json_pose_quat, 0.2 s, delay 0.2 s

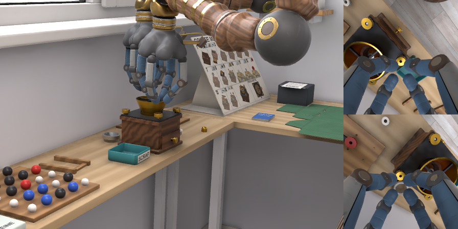R 612 5 161, -6 9 -99, 21 97 7, 23, tips 0 -22 178, 20 0 178, 0 20 178, -21 0 178. L 521 134 161, 7 -9 -99, -99 10 -7, 22, tips 0 22 179, 20 0 178, 0 -20 178, -19 0 178. Camera 7 1529 461, 32 -92 -23, -94 -33 4
{"right": {"position": [0.612, 0.005, 0.161], "rotation": [0.036, -0.105, -0.993, -0.041], "gripper": 0.023, "thumb": [0.000, -0.022, 0.178], "index": [0.020, 0.000, 0.178], "middle": [0.000, 0.020, 0.178], "ring": [-0.021, 0.000, 0.178]}, "left": {"position": [0.521, 0.134, 0.161], "rotation": [0.006, 0.669, -0.742, 0.055], "gripper": 0.022, "thumb": [0.000, 0.022, 0.179], "index": [0.020, 0.000, 0.178], "middle": [0.000, -0.020, 0.178], "ring": [-0.019, 0.000, 0.178]}}

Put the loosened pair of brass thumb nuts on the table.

{"right": {"position": [0.612, 0.005, 0.163], "rotation": [0.032, -0.086, -0.995, -0.036], "gripper": 0.029, "thumb": [0.000, -0.024, 0.179], "index": [0.025, 0.000, 0.179], "middle": [0.000, 0.024, 0.179], "ring": [-0.024, 0.000, 0.178]}, "left": {"position": [0.522, 0.134, 0.162], "rotation": [0.004, 0.646, -0.762, 0.051], "gripper": 0.029, "thumb": [0.000, 0.024, 0.179], "index": [0.024, 0.000, 0.179], "middle": [0.000, -0.023, 0.179], "ring": [-0.024, 0.000, 0.178]}}
